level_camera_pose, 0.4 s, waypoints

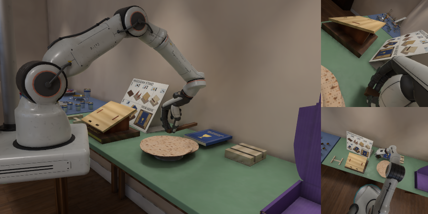R 66 360 1198, 2 100 3, -66 -1 75, 18, tips 21 48 176, 34 86 178, 9 87 177, -14 58 85, -30 58 77. Base. Camera 419, 1 20 98, 100 -4 0
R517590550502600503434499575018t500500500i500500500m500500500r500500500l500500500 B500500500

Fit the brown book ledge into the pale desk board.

R524567534528594519424509564003t503527490i498485495m499486494r500501495l500502495
